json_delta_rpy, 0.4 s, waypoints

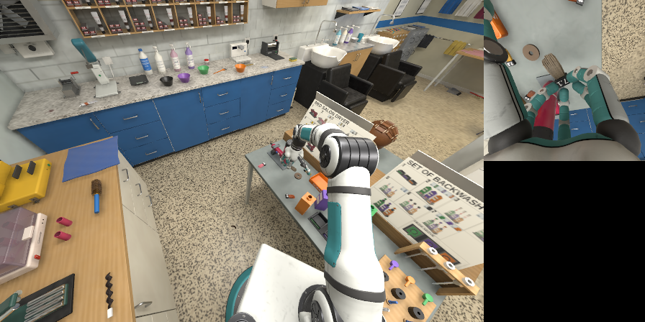R 668 240 154, 1 0 -100, 25 97 0, 93, tips 0 -119 127, 16 -3 143, 13 18 147, -14 18 146, -18 -4 144. Base. Head 25 50. Camera -9 260 901, 59 25 -77, 42 -91 3

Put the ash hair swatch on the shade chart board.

{"arm": {"position": {"x": -41.3, "y": -86.2, "z": 36.9}, "rotation": {"roll": 0.1, "pitch": 0.4, "yaw": 10.9}, "thumb": {"thumb_x": 0.0, "thumb_y": 0.0, "thumb_z": 0.2}, "index": {"index_x": -13.0, "index_y": 0.3, "index_z": -7.0}, "middle": {"middle_x": 0.3, "middle_y": 0.1, "middle_z": 0.4}, "ring": {"ring_x": 0.1, "ring_y": -0.3, "ring_z": -0.1}, "little": {"little_x": 12.9, "little_y": 1.2, "little_z": -6.7}}, "base": {"forward": 0.0, "left": -0.1, "turn_left": 0.0}}
